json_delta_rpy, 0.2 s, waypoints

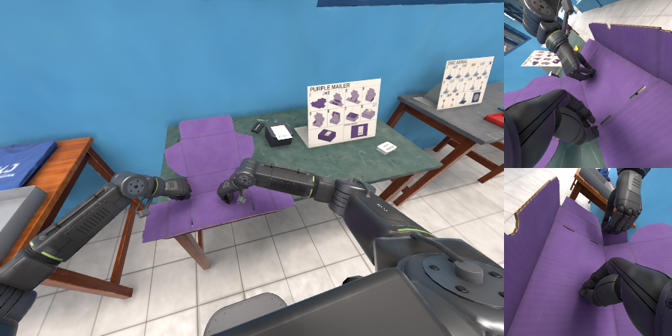R 491 -30 793, -4 -9 -100, 49 87 -10, 0, tips 11 41 103, 17 38 104, 4 41 104, -10 42 101, -23 44 92. L 530 132 832, 26 3 -97, -12 99 0, 7, tips 13 -28 105, 17 -49 105, 3 -46 106, -10 -49 103, -23 -50 92. Base. Camera 126 -21 1374, 65 -19 -74, -27 -96 0

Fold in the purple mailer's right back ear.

{"right": {"position": {"x": -2.3, "y": -3.0, "z": -14.6}, "rotation": {"roll": -0.4, "pitch": 0.6, "yaw": -0.1}, "thumb": {"thumb_x": 3.9, "thumb_y": 13.5, "thumb_z": -6.0}, "index": {"index_x": -0.8, "index_y": -6.0, "index_z": -2.9}, "middle": {"middle_x": 0.5, "middle_y": -4.2, "middle_z": -1.1}, "ring": {"ring_x": 0.0, "ring_y": 0.1, "ring_z": 0.0}, "little": {"little_x": 0.1, "little_y": 0.0, "little_z": 0.0}}, "left": {"position": {"x": 1.1, "y": -0.1, "z": -0.9}, "rotation": {"roll": 0.0, "pitch": 0.1, "yaw": 0.0}, "grip": 0.00, "thumb": {"thumb_x": 0.0, "thumb_y": 0.0, "thumb_z": -1.0}, "index": {"index_x": 0.0, "index_y": 5.0, "index_z": 0.0}, "middle": {"middle_x": 0.0, "middle_y": 1.0, "middle_z": -1.0}, "ring": {"ring_x": 0.1, "ring_y": 0.2, "ring_z": -0.2}, "little": {"little_x": 0.0, "little_y": 6.0, "little_z": 0.0}}, "base": {"forward": -0.1, "left": 0.0, "turn_left": 0.0}}
